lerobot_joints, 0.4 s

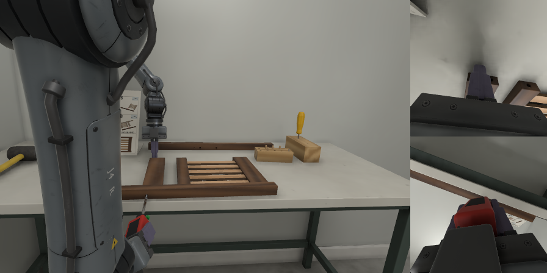R joints -29 22 -46 49 -12 61 130, 5 -98 4, 53 81 -23, -78 37 -50, 46. L joints 5 61 -64 93 -37 -20 -16, 191 336 21, -8 -20 -98, 92 -39 0, 0. Torso joints 655. Base. Camera -111 -556 349, 50 83 -25, 86 -51 4
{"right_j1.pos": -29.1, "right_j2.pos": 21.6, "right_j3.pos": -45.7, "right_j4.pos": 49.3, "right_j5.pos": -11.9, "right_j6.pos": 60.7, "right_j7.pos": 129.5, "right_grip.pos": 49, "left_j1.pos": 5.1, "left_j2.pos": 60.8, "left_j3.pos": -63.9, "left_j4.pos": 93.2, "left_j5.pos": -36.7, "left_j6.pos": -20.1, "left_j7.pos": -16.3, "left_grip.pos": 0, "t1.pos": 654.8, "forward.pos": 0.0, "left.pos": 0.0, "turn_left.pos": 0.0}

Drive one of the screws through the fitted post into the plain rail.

{"right_j1.pos": -28.6, "right_j2.pos": 20.7, "right_j3.pos": -46.0, "right_j4.pos": 50.3, "right_j5.pos": -12.1, "right_j6.pos": 58.8, "right_j7.pos": 129.5, "right_grip.pos": 39, "left_j1.pos": 5.0, "left_j2.pos": 60.1, "left_j3.pos": -64.1, "left_j4.pos": 93.2, "left_j5.pos": -37.3, "left_j6.pos": -18.3, "left_j7.pos": -16.3, "left_grip.pos": 0, "t1.pos": 654.9, "forward.pos": 0.0, "left.pos": 0.0, "turn_left.pos": 0.0}
